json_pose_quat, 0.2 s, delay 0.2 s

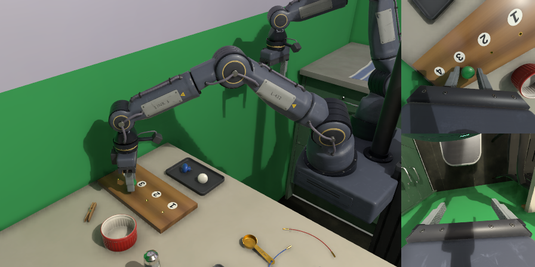R 373 58 204, 0 0 -100, 0 100 0, 110. L 412 661 45, 0 0 -100, -79 61 0, 41. Camera -351 1087 727, 63 -58 -52, -68 -73 -1
{"right": {"position": [0.373, 0.058, 0.204], "rotation": [0.001, 0.000, -1.000, 0.001], "gripper": 0.110}, "left": {"position": [0.412, 0.661, 0.045], "rotation": [0.001, 0.442, -0.897, -0.001], "gripper": 0.041}}

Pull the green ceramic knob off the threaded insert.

{"right": {"rotation": [0.001, 0.000, -1.000, 0.000]}, "left": {"position": [0.412, 0.661, 0.044], "rotation": [0.001, -0.037, -0.999, -0.001]}}
